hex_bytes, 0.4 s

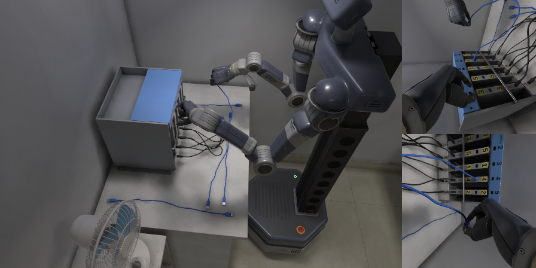R 50 988 1151, -35 73 59, -87 -2 -49, 2, tips 15 35 124, 16 59 125, 6 45 63, -10 43 56, -22 41 51. L -102 924 847, -70 70 15, -16 5 -99, 9, tips 15 -30 125, 15 -64 125, 7 -43 74, -10 -41 66, -21 -39 59. Base. Camera 1234, -1 77 64, 100 2 0

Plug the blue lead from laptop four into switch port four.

78494E7B25777D6544FE58008008008008008008008008008008008008008008007E87FB7F9800800800E7B800800800800800800800800800800800800800800800800800800
